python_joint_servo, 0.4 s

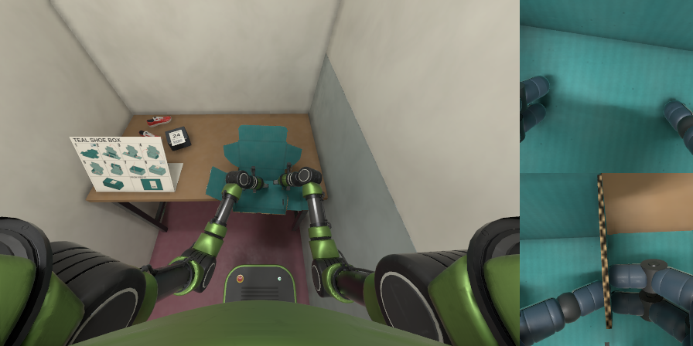R joints -3 2 98 39 -78 84, 557 -130 49, 39 0 -92, -1 -100 0, 0, tips 0 -6 127, 12 9 129, -12 8 131. L joints -18 5 90 33 -68 96, 551 28 21, 35 3 -94, 1 -100 -3, 91, tips 0 55 145, 12 -52 147, -12 -55 145. Torso joints 665. Base. Head 0 57. Camera 98 -1 858, 54 0 -84, 0 -100 0
right.servo_j([-0.056, 0.027, 1.715, 0.689, -1.356, 1.469])
right.gripper.move(0.000)
right.move_thumb(0.000, -0.006, 0.127)
right.move_index(0.012, 0.009, 0.129)
right.move_middle(-0.012, 0.008, 0.131)
left.servo_j([-0.316, 0.088, 1.577, 0.575, -1.185, 1.671])
left.gripper.move(0.091)
left.move_thumb(0.000, 0.055, 0.145)
left.move_index(0.012, -0.052, 0.147)
left.move_middle(-0.012, -0.055, 0.145)
torso.move(0.665)
base.move(0.000, 0.000, 0.000)
head.move(0.000, 0.996)

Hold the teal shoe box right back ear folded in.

right.servo_j([-0.055, 0.026, 1.678, 0.698, -1.344, 1.450])
right.move_thumb(0.000, 0.006, 0.120)
right.move_index(0.012, -0.005, 0.123)
right.move_middle(-0.012, -0.006, 0.121)
left.servo_j([-0.315, 0.091, 1.556, 0.573, -1.173, 1.664])
left.gripper.move(0.088)
left.move_thumb(0.000, 0.053, 0.145)
left.move_index(0.012, -0.051, 0.147)
left.move_middle(-0.012, -0.052, 0.146)
torso.move(0.664)
